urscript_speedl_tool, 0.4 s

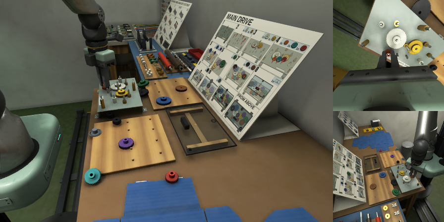R -228 303 687, 0 100 0, 78 0 -63, 12. Base. Camera 362, -1 53 85, 100 2 0

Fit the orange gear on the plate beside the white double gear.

speedl(in_tool([0.000, 0.000, 0.009, 0.00, 0.00, 0.00]), a=5)
rq_move(233)
set_base([0.000, 0.000, 0.000])
